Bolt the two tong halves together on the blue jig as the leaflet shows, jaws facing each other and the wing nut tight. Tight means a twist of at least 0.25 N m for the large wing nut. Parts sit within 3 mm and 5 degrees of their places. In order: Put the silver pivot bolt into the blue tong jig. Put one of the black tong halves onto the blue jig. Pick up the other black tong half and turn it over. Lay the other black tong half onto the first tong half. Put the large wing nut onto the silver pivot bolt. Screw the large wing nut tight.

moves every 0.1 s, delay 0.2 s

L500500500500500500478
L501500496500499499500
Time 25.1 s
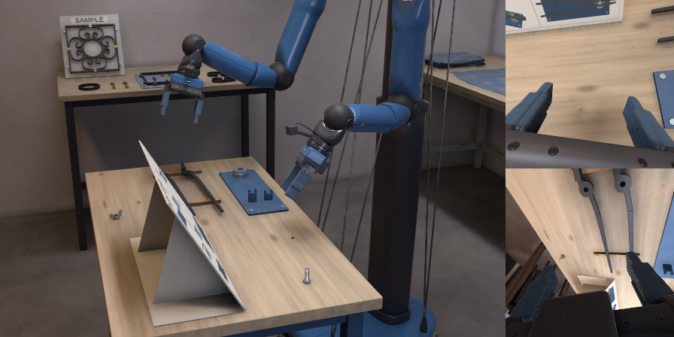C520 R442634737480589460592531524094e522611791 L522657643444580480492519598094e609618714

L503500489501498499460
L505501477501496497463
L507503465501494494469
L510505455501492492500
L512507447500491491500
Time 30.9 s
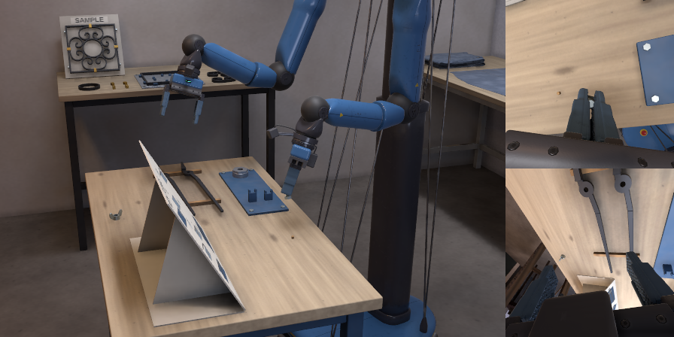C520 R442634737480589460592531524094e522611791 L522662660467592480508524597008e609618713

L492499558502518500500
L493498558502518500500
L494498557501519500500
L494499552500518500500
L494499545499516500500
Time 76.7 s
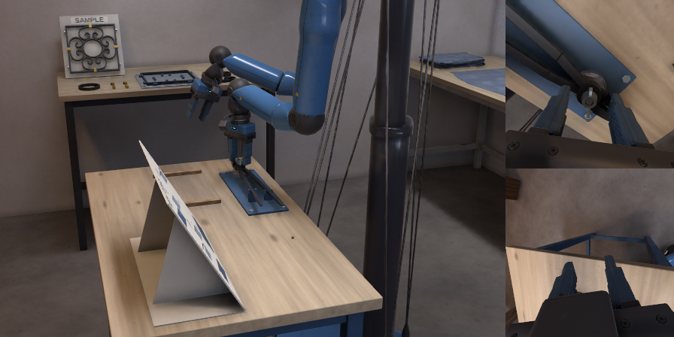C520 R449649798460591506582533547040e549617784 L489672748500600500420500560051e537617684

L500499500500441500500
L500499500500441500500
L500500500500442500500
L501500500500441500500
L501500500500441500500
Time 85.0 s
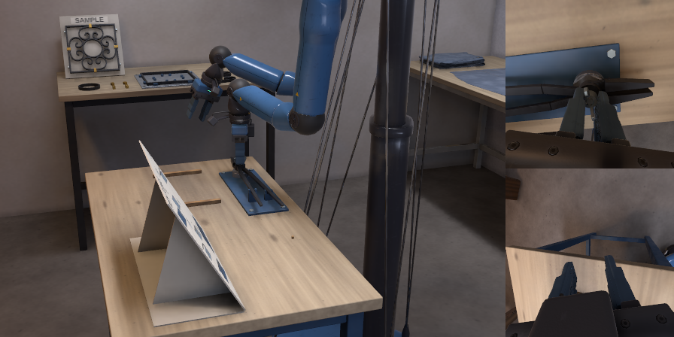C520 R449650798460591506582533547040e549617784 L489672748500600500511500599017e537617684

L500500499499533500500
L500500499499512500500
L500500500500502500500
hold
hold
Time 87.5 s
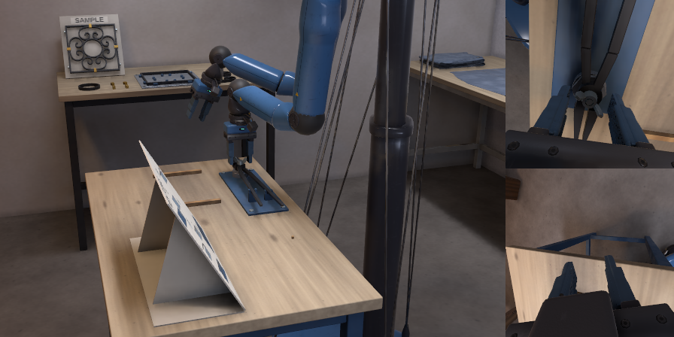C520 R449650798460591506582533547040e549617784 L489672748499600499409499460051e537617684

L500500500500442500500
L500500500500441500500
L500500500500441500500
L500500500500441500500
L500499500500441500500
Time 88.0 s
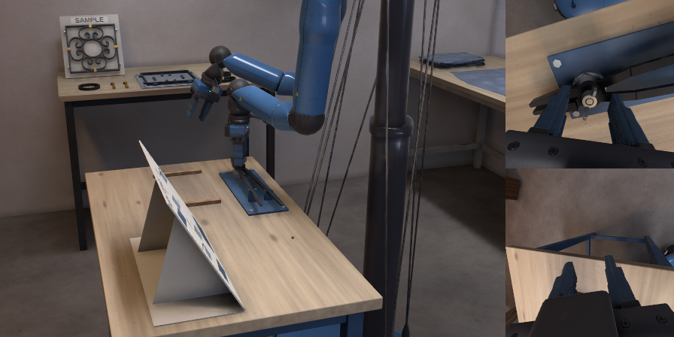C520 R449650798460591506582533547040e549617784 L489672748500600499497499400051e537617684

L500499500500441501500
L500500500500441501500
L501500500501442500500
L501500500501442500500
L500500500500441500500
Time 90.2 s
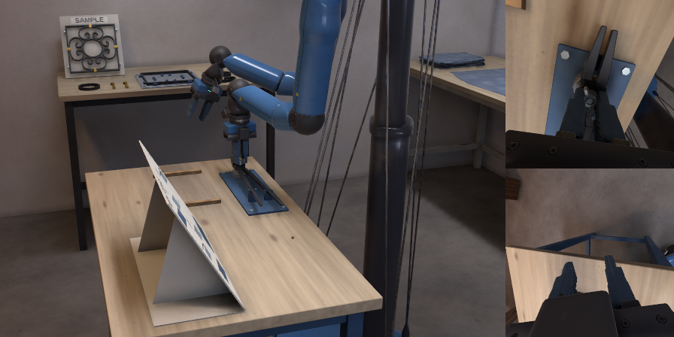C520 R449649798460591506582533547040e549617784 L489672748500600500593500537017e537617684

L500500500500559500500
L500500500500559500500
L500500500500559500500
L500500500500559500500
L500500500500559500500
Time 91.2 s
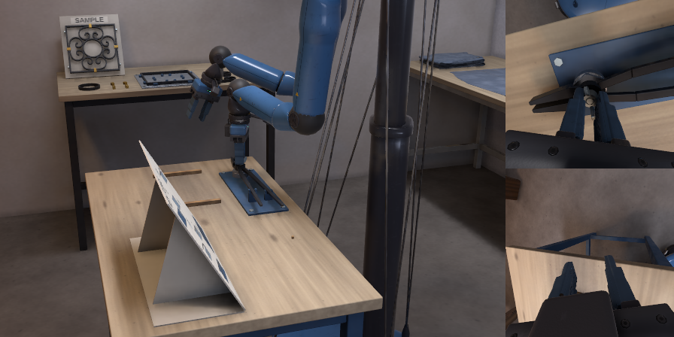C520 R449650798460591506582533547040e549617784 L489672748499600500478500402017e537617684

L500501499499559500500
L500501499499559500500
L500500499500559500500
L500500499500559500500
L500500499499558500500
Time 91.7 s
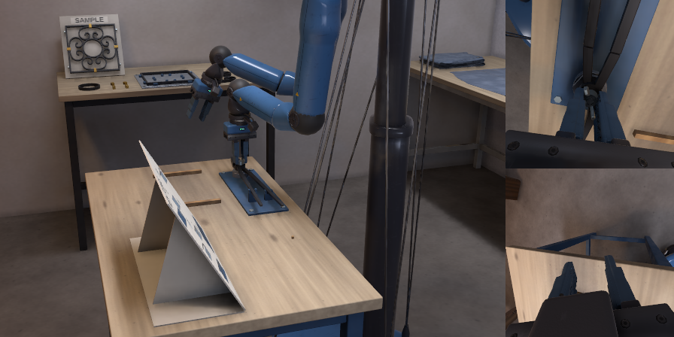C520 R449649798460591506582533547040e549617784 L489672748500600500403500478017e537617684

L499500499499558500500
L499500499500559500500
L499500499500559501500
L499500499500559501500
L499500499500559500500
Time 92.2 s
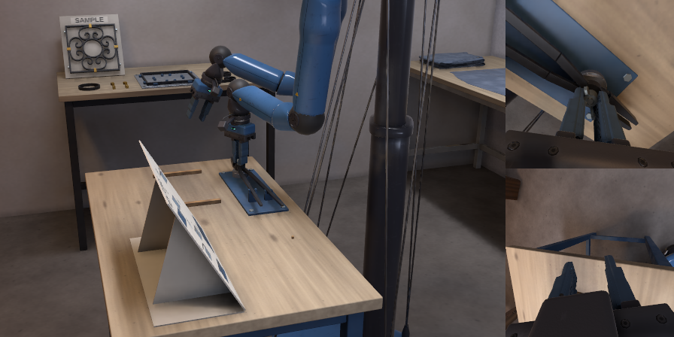C520 R449649798460591506582533547040e549617784 L489672748501600500437501578017e537617684

L499500499500559500500
L499500500500559500500
L499500500500554501534
L499500500500533501500
L499500500500512500500
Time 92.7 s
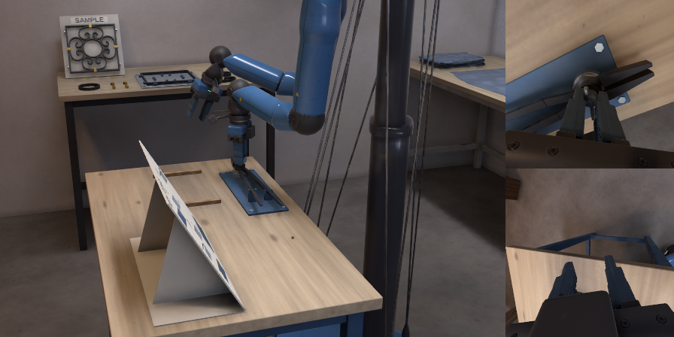C520 R449649798460591506582533547040e549617784 L489673748500600500543500590017e537617684

hold
hold
hold
L500500500500496500500
L500500500500475500500
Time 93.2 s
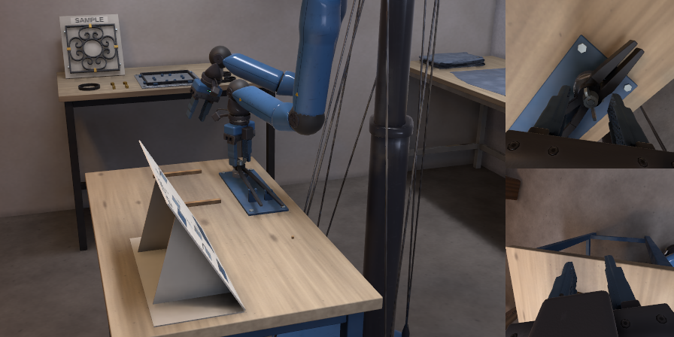C520 R448650798460591506582533547040e549617784 L489673748500600500568500573051e537617684

L500500500500453501500
L500500500500443501500
L501500500500441500500
L500500500500441500500
L500499500500441500500
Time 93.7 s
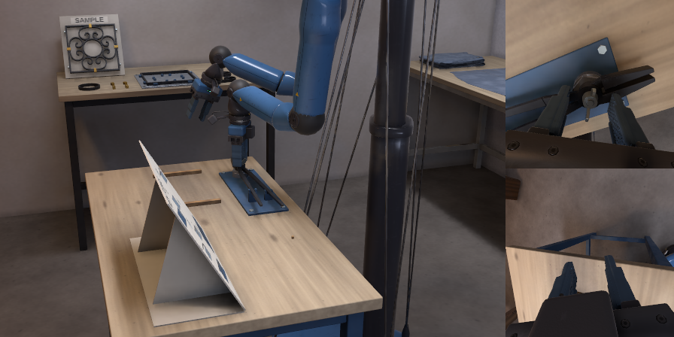C520 R449649798460591506582533547040e549617784 L489673748499600500515500599051e537617684

L500499500500441500500
L500500500500441500500
L500500500500442500500
L500500500500442501500
L500500500500441501500
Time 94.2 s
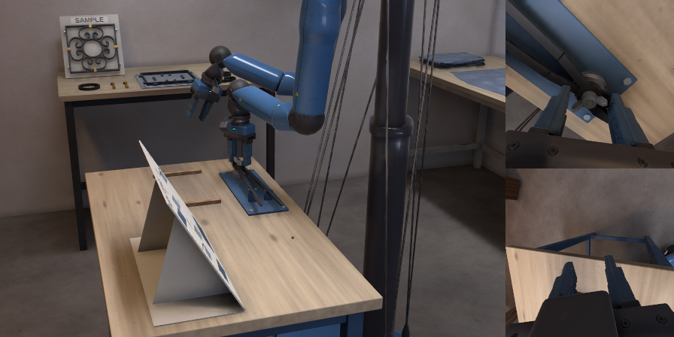C520 R449649798460591506582533547040e549617784 L489673748500600499417500556051e537617684

L501500500500441500500
L500499500500441500500
L500499500500441500500
L500500500501442500500
L500500500501442500500
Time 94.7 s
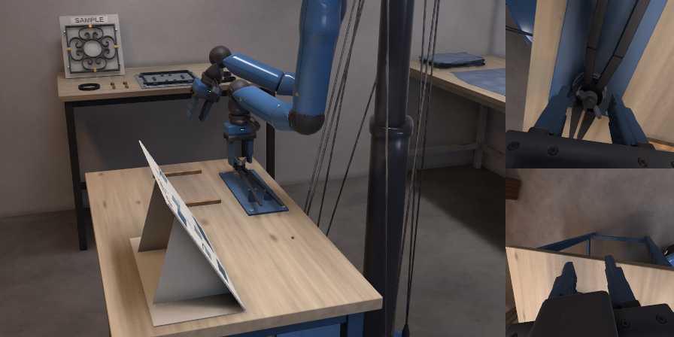C520 R449649798460591506582533547040e549617784 L489673748500600499413499450051e537617684

L500500500500441500500
L500500500500441500500
L501500500500442500500
L501499500500441500500
L500499500500441501500
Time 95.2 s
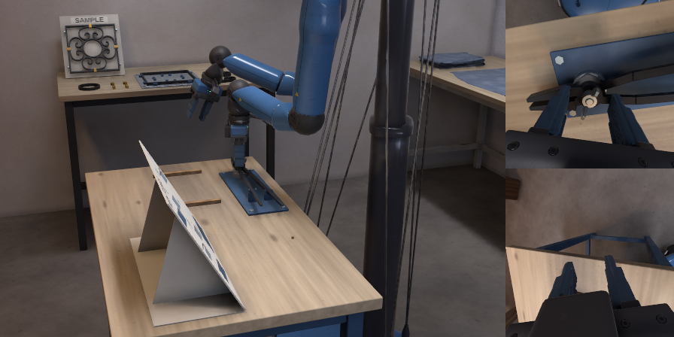C520 R449649798460591506582533547040e549617784 L489673748500600500507500400051e537617684

L500500500500441501500
L500500500500441500500
L500500500500442500500
L500500500500442500500
L500500500500446500460
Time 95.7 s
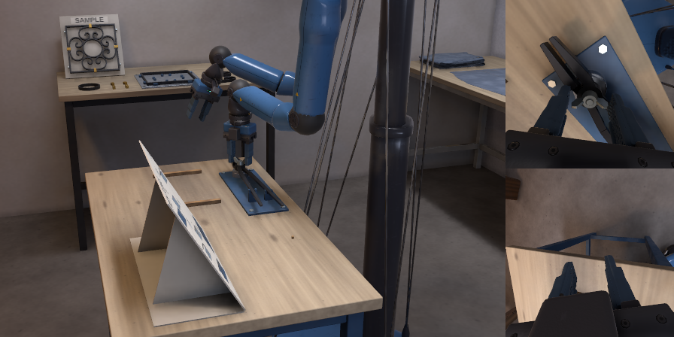C520 R449649798460591506582533547040e549617784 L489673748500600499593500464051e537617684

L500499500500467501460
L500499500500488501460
L500500500500498500460
L500500499500501500490
L500500500500501500491
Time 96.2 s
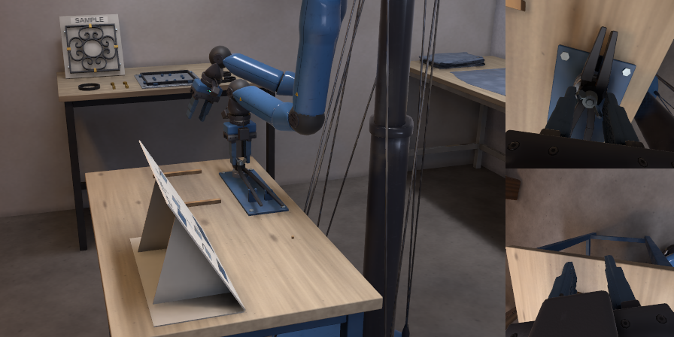C520 R449650798460591506582533547040e549617784 L489673748500600499593501537029e537617684

L500500500500500500491
L500500500500500500481
hold
hold
hold
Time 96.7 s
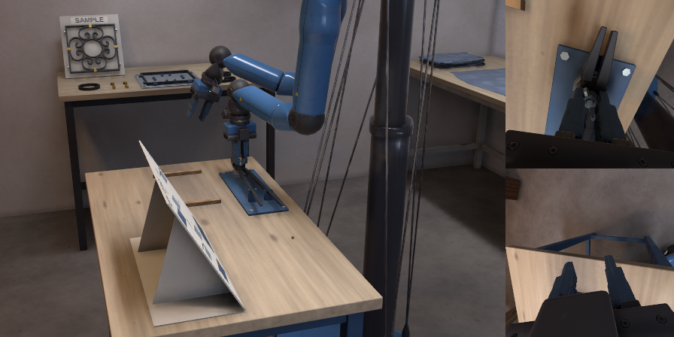C520 R449650798460591506582533547040e549617784 L489673748500600499593500536018e537617684

hold
L500500500500525500500
L500500500500550500500
L500500500500558500500
L500500499500559500500
L500500499500559499500
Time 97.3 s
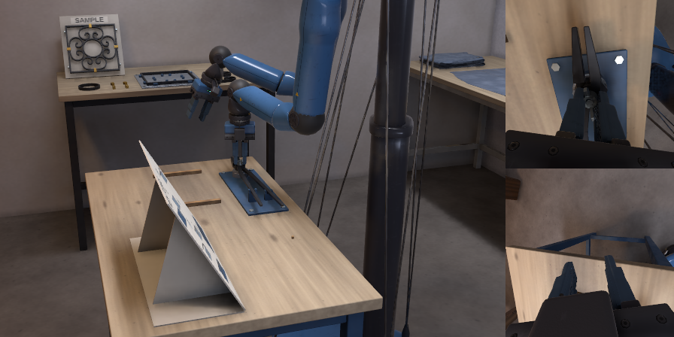C520 R449649798460591506582533547040e549617784 L489673748500600500599500489017e537617684

L500500500499559499500
L500500500499559500500
L500500499500559500500
L500500499500558500500
L500500499500558500500
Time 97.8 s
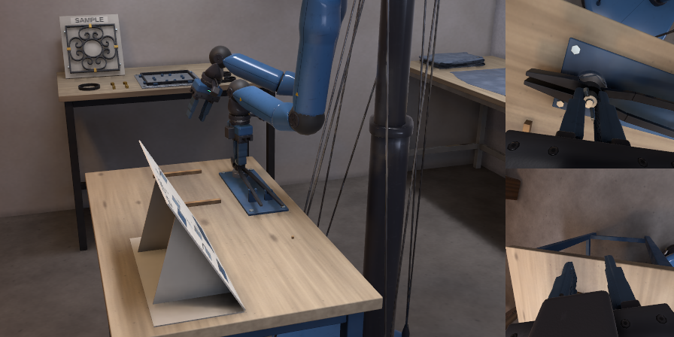C520 R449650798460591506582533547040e549617784 L489673748500600500533500405017e537617684

L500500499499559500500
L500500500499559500500
L500500500499559500500
L500500499500559500500
L500500499500559500500
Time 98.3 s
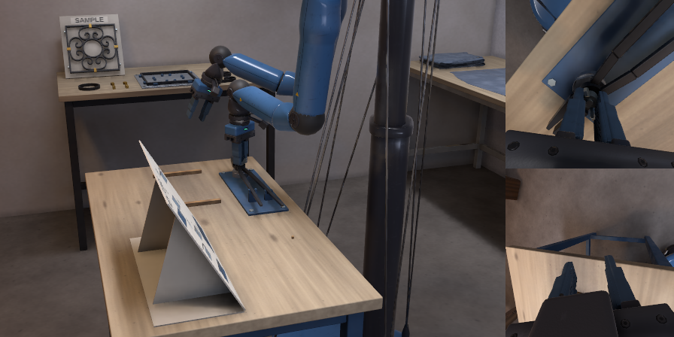C520 R449649798460591506582533547040e549617784 L489673748500600500430500429017e537617684

L500500499499559500500
L500500500499559500500
L500500500500559500500
L500500499500559500500
L500500499500559500500
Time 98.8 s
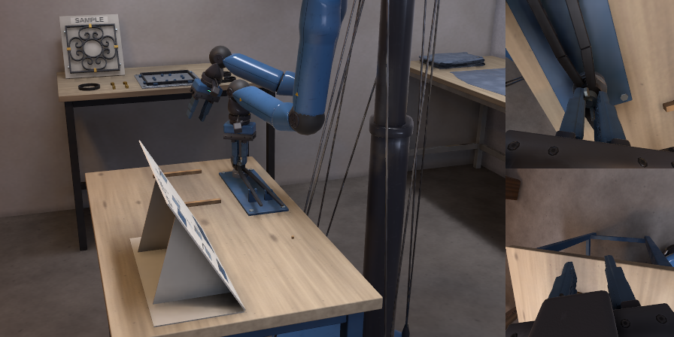C520 R449649798460591506582533547040e549617784 L489673748500600499406500533017e537617684

L500500500500559500500
L500500500500558500500
L500500500500555500500
L500500500500550500500
L500500500500541500500
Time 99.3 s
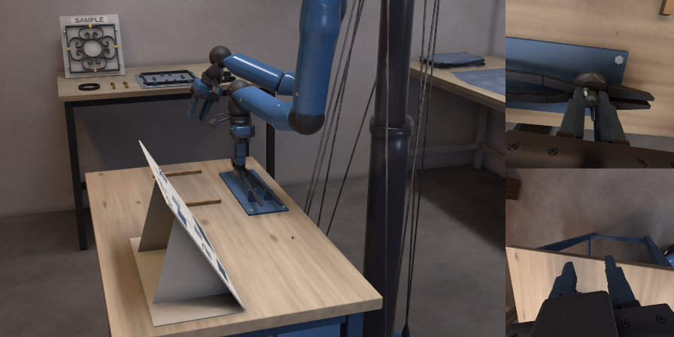C520 R449649798460591506582533547040e549617784 L489673748500600499488501599017e537617684

L500500500500533500500
L500500499500526500500
L500500499500522500500
L500500500500520500500
L500500500500518500500
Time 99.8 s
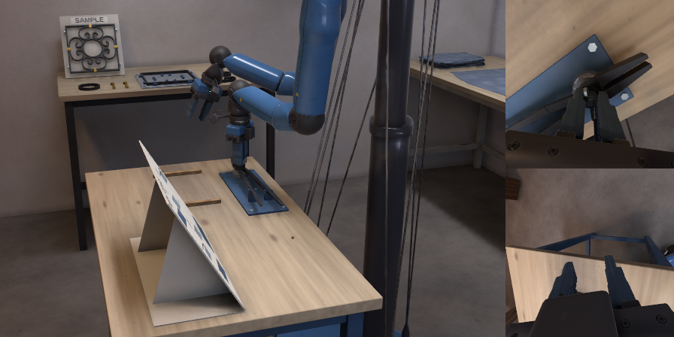C520 R449650798460591506582533547040e549617784 L489673748500600500550500586017e537617684

L500500500500512500500
hold
hold
L500500500500502500517
hold
hold
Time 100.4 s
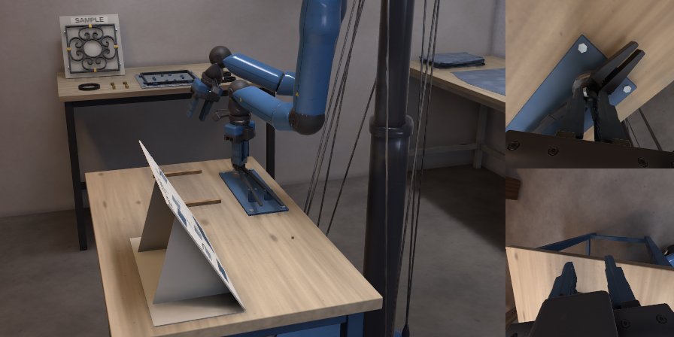C520 R449649798460591506582533547040e549617784 L489673748500600500566500575018e537617684

hold
hold
L500500500500501500500
hold
hold
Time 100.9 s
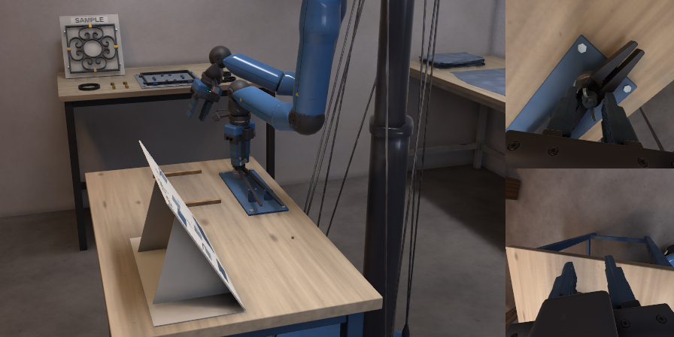C520 R449650798460591506582533547040e549617784 L489673748500600500567500574035e537617684

L500494500500500500514
L500488500500500500522
L500481500501498501500
L500474500503495502528
L499470501506490504500
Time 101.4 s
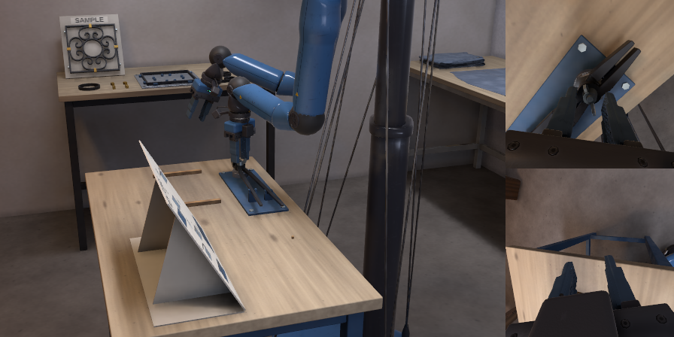C520 R449650798460591506582533547040e549617784 L489670748500600500567500574038e537617684

L498469502509485505509
L499470502512480506500
L498472503515478506500
L498475503515479505500
L498478503514482503500
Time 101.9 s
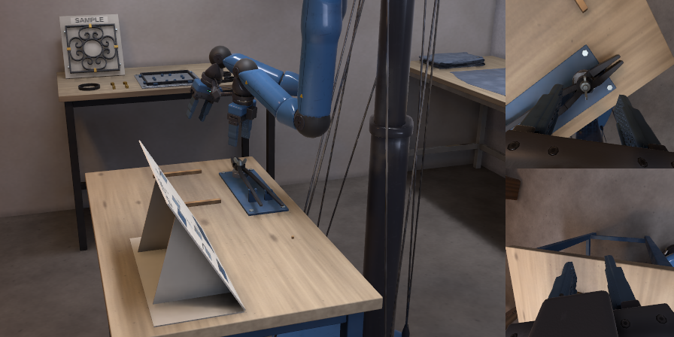C520 R449650798460591506582533547040e549617784 L488653749488598515545492589069e540618680

L499484502511487502500
L499489501507491501500
L500495501
hold
hold
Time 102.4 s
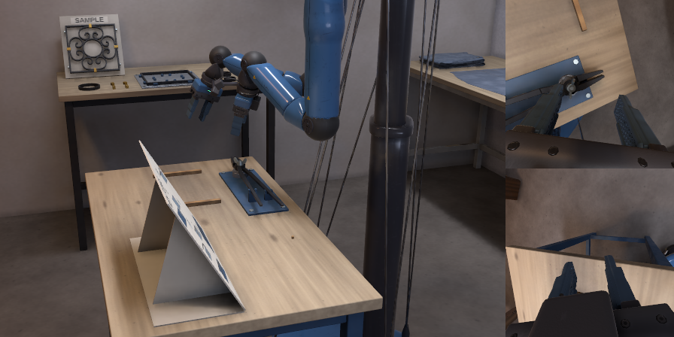C520 R449649798460591506582533547040e549617784 L487644750478593530521475594069e545618673

hold
hold
hold
hold
hold
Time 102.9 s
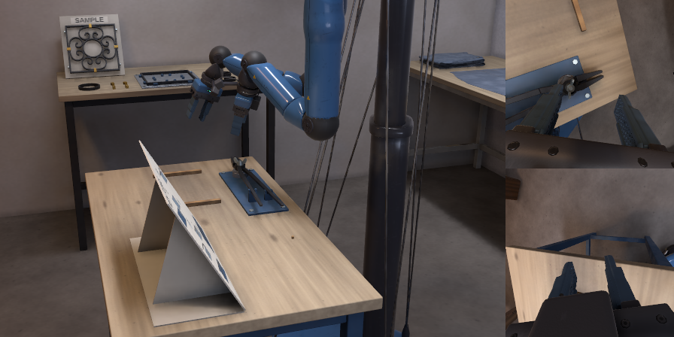C520 R449649798460591506582533547040e549617784 L487644750478593530521475594069e545618673

hold
hold
hold
hold
hold
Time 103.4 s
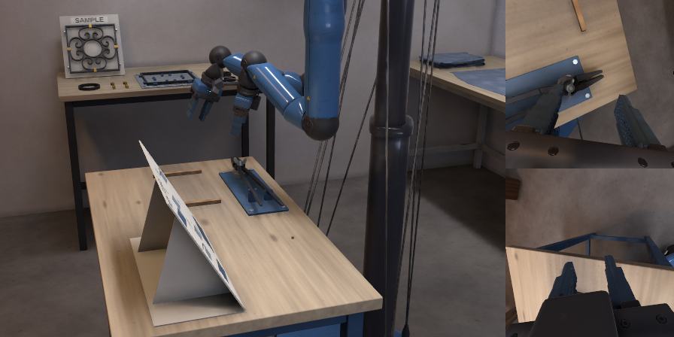C520 R449649798460591506582533547040e549617784 L487644750478593530521475594069e545618673

done
